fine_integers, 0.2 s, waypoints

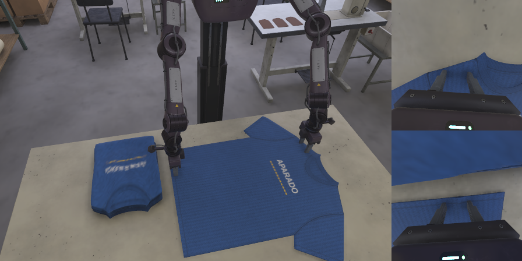R 543 -312 14, 0 0 -100, -100 0 0, 49. L 530 310 14, 0 0 -100, 100 0 0, 49. Base. Camera 1242 -337 1000, -67 12 -73, 18 98 -1
54347,-31198,1429,22166,-22252,32,4929,52991,31022,1428,22243,22140,39,4919,0,0,0

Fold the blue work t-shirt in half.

54102,-31157,1023,22167,-22259,-7,4900,52932,31044,1190,22252,22169,45,4900,2,6,2
